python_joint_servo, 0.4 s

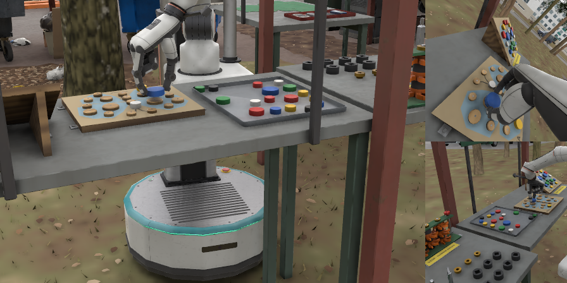R joints 16 19 95 -57 63 65, 634 -268 65, 0 1 -100, 23 -97 -1, 28, tips 21 32 176, 21 99 178, 9 64 89, -14 60 80, -31 59 72. Torso joints 397. Camera 2175 -516 483, -90 24 -35, 26 96 -1
arm.servo_j([0.272, 0.327, 1.665, -0.996, 1.095, 1.135])
arm.gripper.move(0.028)
arm.move_thumb(0.021, 0.032, 0.176)
arm.move_index(0.021, 0.099, 0.178)
arm.move_middle(0.009, 0.064, 0.089)
arm.move_ring(-0.014, 0.060, 0.080)
arm.move_little(-0.031, 0.059, 0.072)
torso.move(0.397)

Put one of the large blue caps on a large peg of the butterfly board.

arm.servo_j([0.268, 0.335, 1.677, -1.022, 1.084, 1.184])
arm.gripper.move(0.012)
arm.move_thumb(0.022, 0.041, 0.175)
arm.move_index(0.022, 0.090, 0.176)
arm.move_little(-0.030, 0.059, 0.072)
